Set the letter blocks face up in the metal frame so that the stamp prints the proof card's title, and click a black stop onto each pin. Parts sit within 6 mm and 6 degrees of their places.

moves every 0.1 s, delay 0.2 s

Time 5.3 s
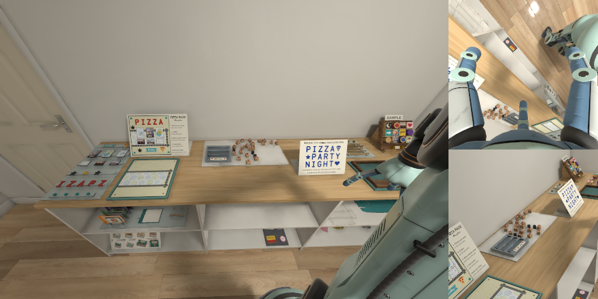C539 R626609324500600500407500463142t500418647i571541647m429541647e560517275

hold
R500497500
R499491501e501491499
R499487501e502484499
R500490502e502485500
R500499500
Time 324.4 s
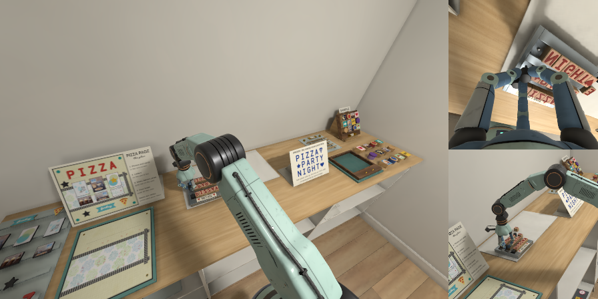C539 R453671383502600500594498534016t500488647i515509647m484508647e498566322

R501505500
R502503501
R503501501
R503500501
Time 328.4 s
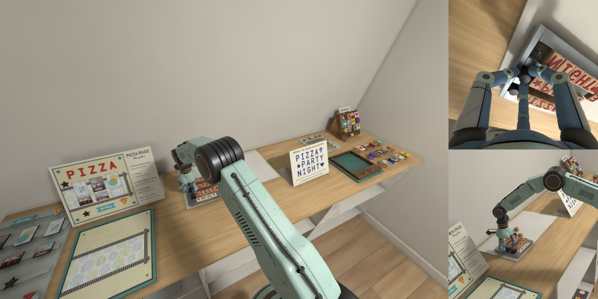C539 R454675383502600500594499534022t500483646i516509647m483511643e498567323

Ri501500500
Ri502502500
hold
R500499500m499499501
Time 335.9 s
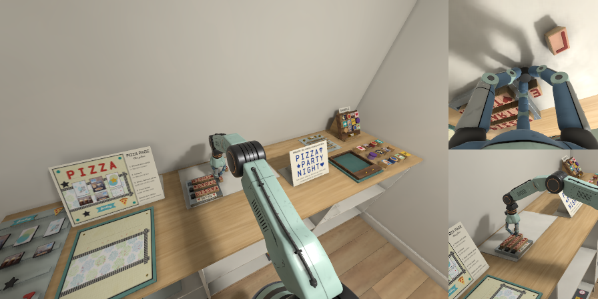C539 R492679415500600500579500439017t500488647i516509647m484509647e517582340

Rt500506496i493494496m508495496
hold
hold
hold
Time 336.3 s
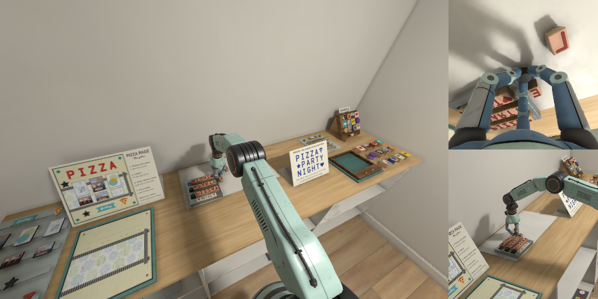C539 R492679415500600500579500439016t500488646i516508647m485509647e517582340

R500494500
R500487500
R500480500
R498479499500499500500
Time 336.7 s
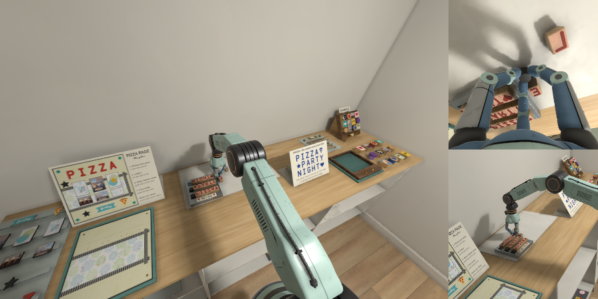C539 R492677415500600500579500439016t500487646i516508647m485509647e518580339

R490480495500494500500
R480485490500486500500
R466490483500476500500
R455494477500469500500
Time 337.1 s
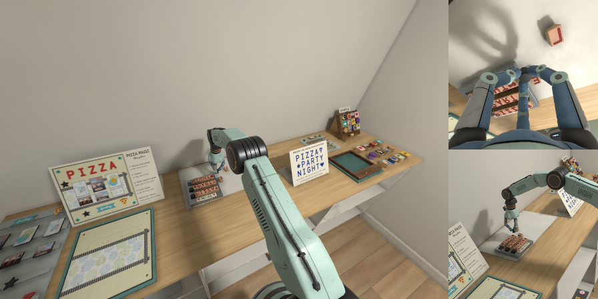C539 R488669413500600500585500447016t500487646i516508647m485509647e516575336

R446497473500463500500
R443499472500461500500
R447500473500463500500
R456501477500469500500
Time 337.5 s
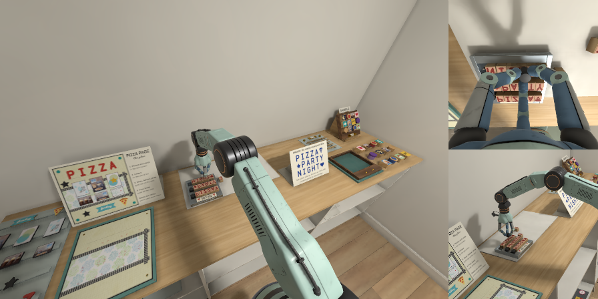C539 R466667402500600500600500497016t500488646i516508647m485509646e505573331

R469501483499478500500
R479501489499485501500
R489501495500492501500
R496500499
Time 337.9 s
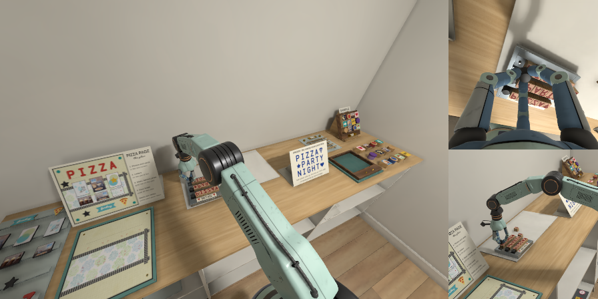C539 R451667394500600500595500532016t500488646i516508647m485509646e498576327

hold
R500500500
hold
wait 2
R500501500500500499500
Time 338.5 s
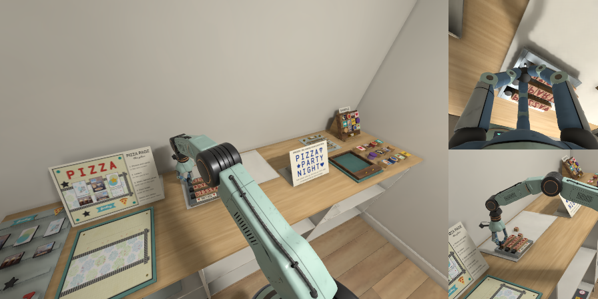C539 R450667394500600500594500535016t500488646i516508647m485509646e497576327

R498503500501500498500
R497505500502500497500
R498506499
R500506499
R500506500
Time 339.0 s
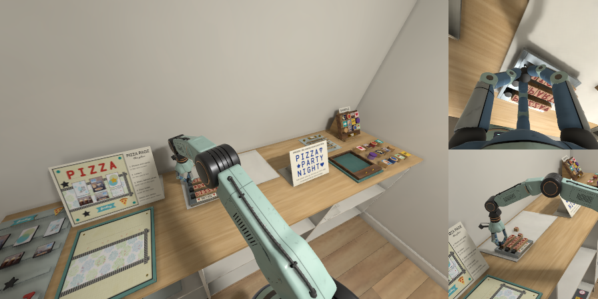C539 R449669394503600502594497535016t500488646i516508647m485509646e496577327

R500506500
R500506500
R500505500
R501503500
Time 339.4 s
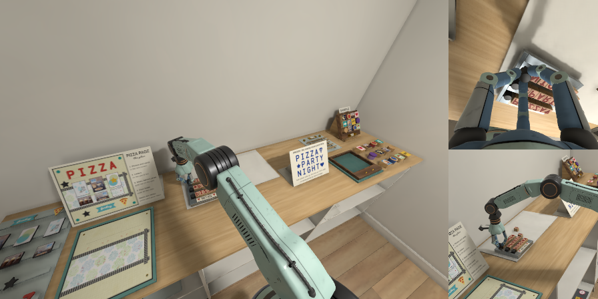C539 R449671394503600502594497535016t500488646i516508647m485509646e495579327

R502501501
R504500501
R504500501
R502500501
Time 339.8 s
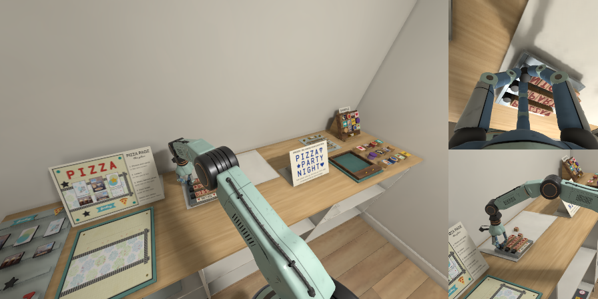C539 R450672394503600502594497535016t500488646i516508647m485509646e495579327

hold
R498500500
R498500499
R499502499
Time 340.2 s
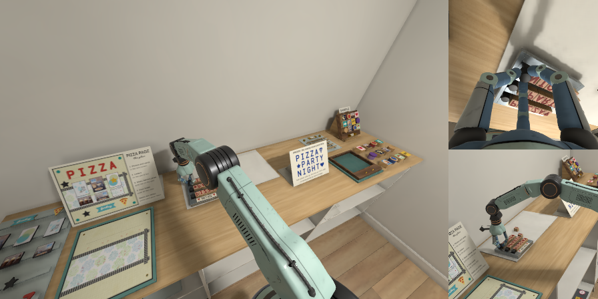C539 R451673394503600502594497535016t500488646i516508647m485509646e496579327

R499503500
R499504500
R500505500
R501506500
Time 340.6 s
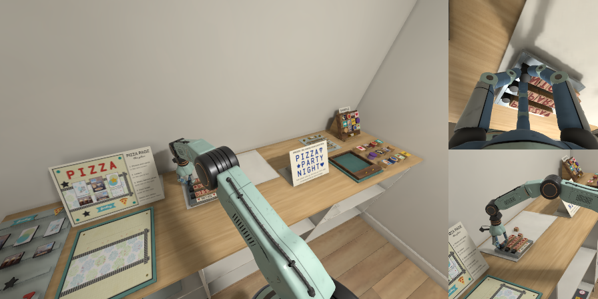C539 R450673394503600502594497535016t500488646i516508647m485509646e495580327

R500506500
R500505500t500501501i498502500m500500501
Ri497503499
R500502500t500503501i495504498
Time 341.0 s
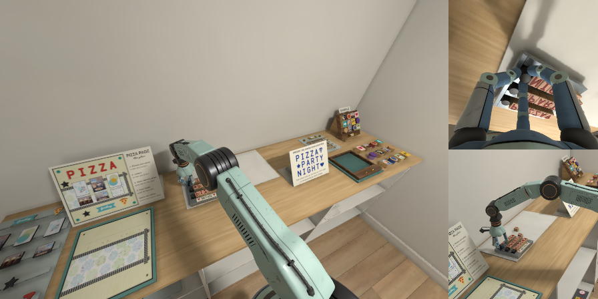C539 R450675394503600502594497535016t500488646i516508647m485509646e495580328

R500500500i495502498m503500500
Rt500504499i495500498m505499498
Rt500503497i495497498m507498496
hold
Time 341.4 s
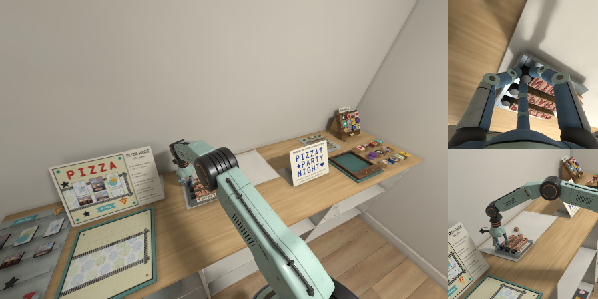C539 R450675394503600502594497535018t500488648i515511646m483510648e495580328

hold
R500491500
R500483500
R500482500500500501500
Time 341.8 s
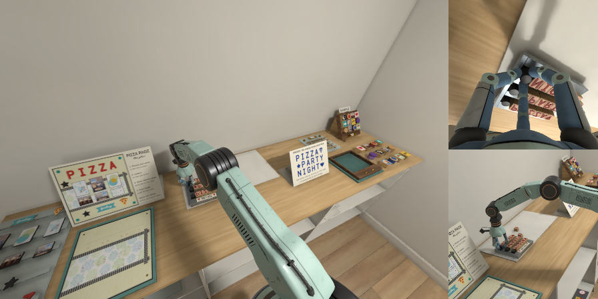C539 R450675394503600502594497535017t500488646i515511647m484510647e495580327

R501487499499500502500
R501491499498500502500
R501495500
R500498500499500501500
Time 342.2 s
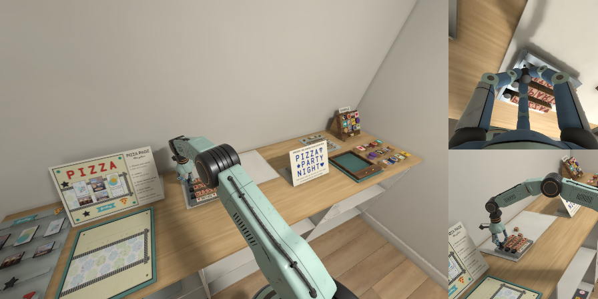C539 R450668394501600501594499535017t500489646i515511647m484510647e497576327

hold
hold
hold
hold
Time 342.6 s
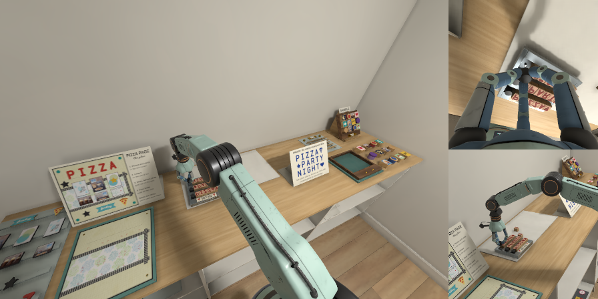C539 R450667394500600500594500535017t500489646i515511647m484510647e497576327

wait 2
R499501500501500499500
R498503500502500498500
R497504500503500498500t500499500i499497500m502498500
R498505500t500499501i499496500m502497500
R500505499i498495500m504496500
R500506499i496495499m505496499
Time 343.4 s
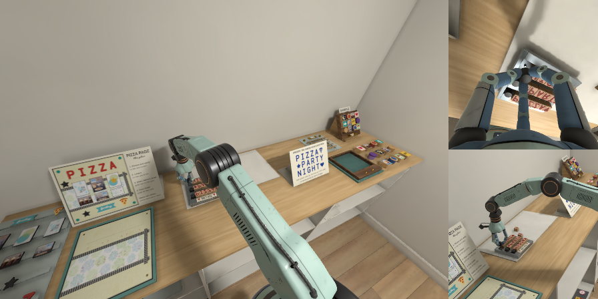C539 R449669394502600503594497535018t500487647i516510647m484510647e496576326

R500505500t500504499i494496498m506497498
R500505500t500506497i492498496m506498496
R500505500
R500506500
